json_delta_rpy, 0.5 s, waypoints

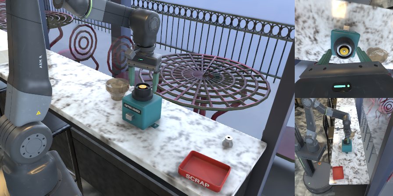R 479 30 149, 0 0 -100, -48 88 0, 80. Camera -8 -663 574, 52 70 -49, 82 -57 4

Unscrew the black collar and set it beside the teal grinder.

{"arm": {"position": {"x": 0.0, "y": 0.6, "z": -12.3}, "rotation": {"roll": 0.0, "pitch": 0.2, "yaw": 0.0}, "grip": 0.44}}
